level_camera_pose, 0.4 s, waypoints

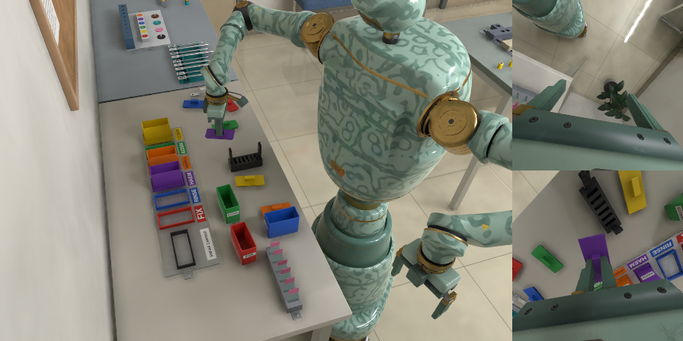R -117 915 1091, 0 100 -1, -10 0 -100, 13. L 352 862 480, -1 100 0, 53 1 -85, 110. Base. Camera 1039, 0 71 70, 100 0 0
R471729523500600499490500400013 L588715370499600500553501415110 B500500500

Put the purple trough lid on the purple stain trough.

R439727499500600500521500402008
